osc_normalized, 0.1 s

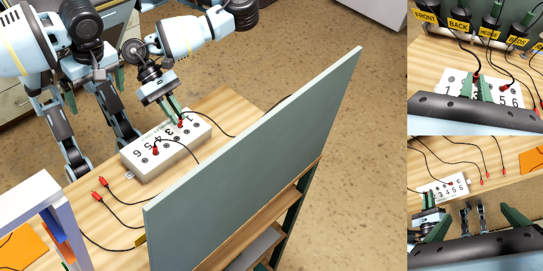R 416 -117 271, 0 0 -100, 0 -100 0, 110. L 463 77 111, 81 7 -59, 8 -100 0, 13. Camera 1106 -398 981, -48 43 -76, 63 78 4

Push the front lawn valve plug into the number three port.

[0.000, 0.000, 0.000, 0.000, 0.000, 0.000, -1.00, 0.010, -0.028, -0.025, 0.009, -0.056, -0.003, 1.00]
